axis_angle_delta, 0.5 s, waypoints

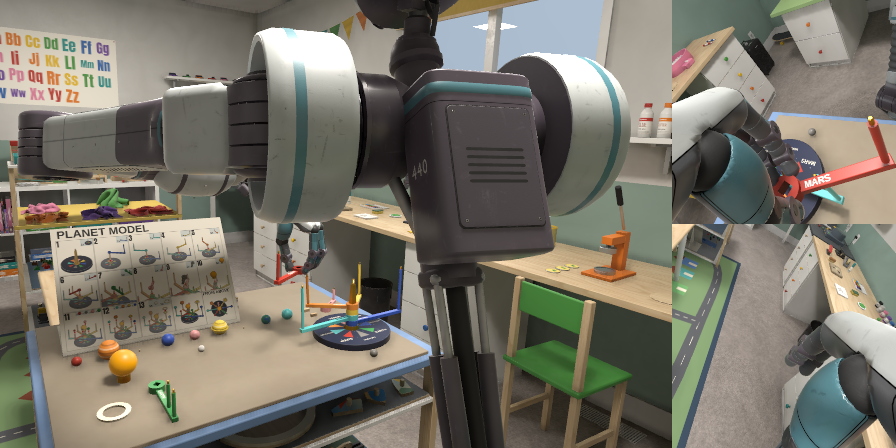R 884 -410 353, 1 0 -100, 100 0 1, 119, tips 21 -14 152, 30 130 154, 6 130 155. L 549 62 206, -1 1 -100, 47 88 0, 21, tips 22 -33 154, 34 -74 154, 9 -74 154. Camera -546 316 536, 94 -29 -20, -29 -96 3

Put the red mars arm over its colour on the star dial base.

right position: 0.0 0.0 -0.1; thumb: 0.0 0.0 0.0; index: 0.0 0.0 0.0; middle: 0.0 0.0 0.0
left position: 0.9 -14.0 0.2; rotation: -0.04 -0.03 1.00 11.2; gripper: 0.6; thumb: 0.3 -3.3 -1.1; index: -0.3 1.3 -0.5; middle: -0.2 1.3 -0.6
